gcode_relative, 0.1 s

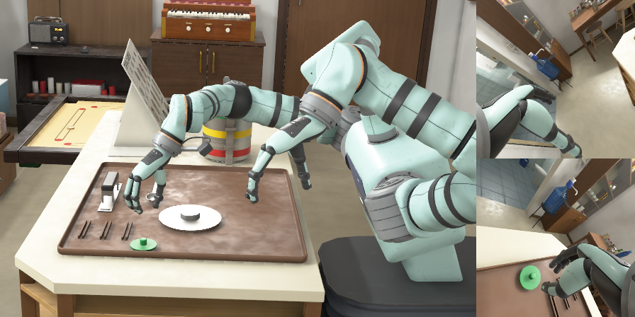R 617 103 92, -1 -1 -100, 83 55 -2, 26, tips 12 20 104, 20 59 106, 5 59 106. L 386 431 267, 0 0 -100, -87 -50 0, 81, tips 13 10 103, 18 -89 104, 3 -90 105. Base. Camera 487 1382 640, -4 -94 -33, -100 2 5

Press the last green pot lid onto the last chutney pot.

T1 G91 G1 X1.1 Y1.6 Z-5.9 A0.2 B0.2 C0.5 S26.4
